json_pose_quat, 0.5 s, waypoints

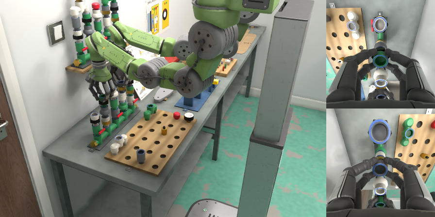R 603 -73 200, 0 2 -100, -100 -3 0, 13, tips 19 -14 145, 18 14 145, -18 16 145, -18 -17 146. L 603 80 200, 0 0 -100, 100 -4 0, 16, tips 19 16 145, 18 -15 145, -18 -16 146, -18 17 146. Base. Camera -179 1073 904, 37 -76 -53, -90 -44 0
{"right": {"position": [0.603, -0.073, 0.200], "rotation": [0.010, -0.716, 0.698, 0.007], "gripper": 0.013, "thumb": [0.019, -0.014, 0.145], "index": [0.018, 0.014, 0.145], "middle": [-0.018, 0.016, 0.145], "ring": [-0.018, -0.017, 0.146]}, "left": {"position": [0.603, 0.080, 0.200], "rotation": [0.001, 0.720, 0.694, -0.001], "gripper": 0.016, "thumb": [0.019, 0.016, 0.145], "index": [0.018, -0.015, 0.145], "middle": [-0.018, -0.016, 0.146], "ring": [-0.018, 0.017, 0.146]}, "base": [0.000, 0.000, 0.000]}

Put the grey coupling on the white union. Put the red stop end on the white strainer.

{"right": {"position": [0.601, -0.075, 0.230], "rotation": [0.009, -0.716, 0.698, 0.007], "gripper": 0.033, "thumb": [0.018, -0.024, 0.147], "index": [0.018, 0.025, 0.147], "middle": [-0.018, 0.024, 0.146], "ring": [-0.018, -0.024, 0.146]}, "left": {"position": [0.601, 0.082, 0.230], "gripper": 0.033, "thumb": [0.018, 0.024, 0.147], "index": [0.018, -0.024, 0.146], "middle": [-0.018, -0.024, 0.146], "ring": [-0.018, 0.024, 0.146]}}
